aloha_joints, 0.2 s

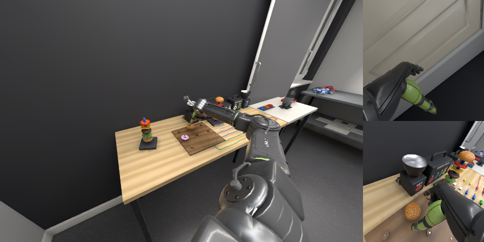R joints 41 84 -40 81 48 -65 95, 472 -680 85, 39 2 -92, 9 -100 2, 59, tips 15 -5 124, 15 95 127, 7 43 75, -10 40 67, -21 39 60. L joints 60 30 -9 140 -4 -102 109, 454 288 475, 96 -25 12, -23 -96 -16, 96, tips 15 12 123, 21 -106 124, 4 -106 125, -13 -107 122, -28 -104 102. Torso joints 377. Base. Head -50 31. Camera 79 -71 519, 55 -66 -52, -77 -64 0
[1.049, 0.530, -0.163, 2.449, -0.077, -1.787, 1.897, 1.00, 0.015, 0.012, 0.123, 0.021, -0.106, 0.124, 0.004, -0.106, 0.125, -0.013, -0.107, 0.122, -0.028, -0.104, 0.102, 0.708, 1.466, -0.697, 1.412, 0.844, -1.139, 1.666, 0.61, 0.015, -0.005, 0.124, 0.015, 0.095, 0.127, 0.007, 0.043, 0.075, -0.010, 0.040, 0.067, -0.021, 0.039, 0.060, 0.377, 0.000, 0.000, 0.000, -0.877, 0.543]

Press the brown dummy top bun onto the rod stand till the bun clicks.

[1.049, 0.530, -0.163, 2.449, -0.077, -1.787, 1.897, 1.00, 0.015, 0.012, 0.123, 0.021, -0.106, 0.124, 0.004, -0.106, 0.125, -0.013, -0.107, 0.122, -0.028, -0.104, 0.102, 0.709, 1.465, -0.697, 1.413, 0.842, -1.141, 1.666, 0.62, 0.015, -0.005, 0.124, 0.015, 0.099, 0.125, 0.007, 0.043, 0.075, -0.010, 0.040, 0.067, -0.021, 0.039, 0.060, 0.377, 0.000, 0.000, 0.000, -0.875, 0.544]
